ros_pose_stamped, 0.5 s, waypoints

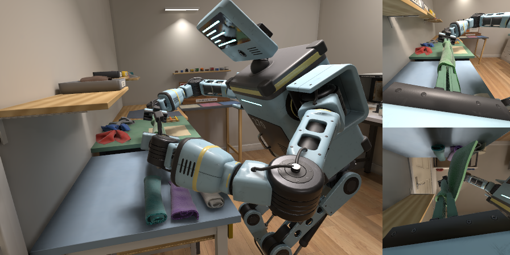R 544 -185 942, 1 99 -14, -97 -2 -22, 6. L 548 51 941, 0 -99 -11, -97 3 -25, 4. Base. Camera 571 801 1162, -18 -95 -25, -98 20 -5
right_pose: {position: {x: 0.5440, y: -0.1847, z: 0.9418}, orientation: {x: -0.588, y: 0.471, z: 0.407, w: 0.517}}
right_gripper: {position: 0.0056}
left_pose: {position: {x: 0.5479, y: 0.0512, z: 0.9406}, orientation: {x: 0.458, y: -0.589, z: 0.526, w: 0.407}}
left_gripper: {position: 0.0038}
base: {forward: 0.0000, left: 0.0000, turn_left: 0.000}

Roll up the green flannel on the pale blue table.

right_pose: {position: {x: 0.5624, y: -0.1760, z: 0.9361}, orientation: {x: -0.496, y: 0.578, z: 0.485, w: 0.429}}
right_gripper: {position: 0.0041}
left_pose: {position: {x: 0.5662, y: 0.0603, z: 0.9351}, orientation: {x: 0.560, y: -0.504, z: 0.444, w: 0.486}}
left_gripper: {position: 0.0000}
base: {forward: 0.0000, left: -0.0004, turn_left: 0.000}
